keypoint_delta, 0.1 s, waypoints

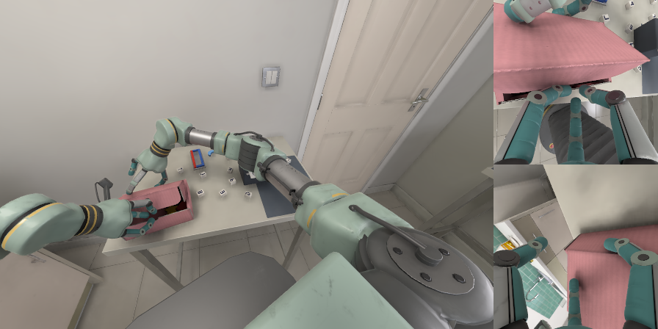R -382 446 398, -61 75 -26, 70 35 -62, 95, tips 0 -56 147, 47 29 146, -48 24 146. L -292 442 265, 24 81 54, 59 -57 58, 14, tips 0 15 147, 13 -9 147, -13 -7 147. Base. Camera 1405, 0 67 75, 100 0 0

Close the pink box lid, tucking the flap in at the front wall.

R496501494501504503514509506t500500500i499501500m500508500 L498510500503498503498503498t500501501i505499501m500500500 B500500500
